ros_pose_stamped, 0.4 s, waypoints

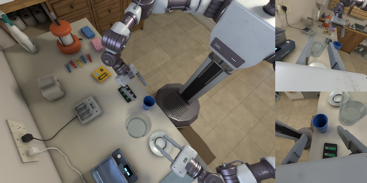R 570 -124 118, -23 71 -67, 95 30 0, 98. L 650 126 169, 22 -97 -10, -98 -22 1, 44. Camera 789 78 760, -30 -29 -91, -80 59 7
right_pose: {position: {x: 0.5701, y: -0.1241, z: 0.1180}, orientation: {x: -0.540, y: -0.738, z: -0.239, w: 0.328}}
right_gripper: {position: 0.0979}
left_pose: {position: {x: 0.6505, y: 0.1256, z: 0.1686}, orientation: {x: 0.581, y: -0.463, z: 0.521, w: 0.420}}
left_gripper: {position: 0.0438}

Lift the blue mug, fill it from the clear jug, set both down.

right_pose: {position: {x: 0.5596, y: -0.0904, z: 0.0891}, orientation: {x: -0.540, y: -0.737, z: -0.239, w: 0.328}}
left_pose: {position: {x: 0.6550, y: 0.1059, z: 0.1460}, orientation: {x: 0.581, y: -0.464, z: 0.520, w: 0.420}}
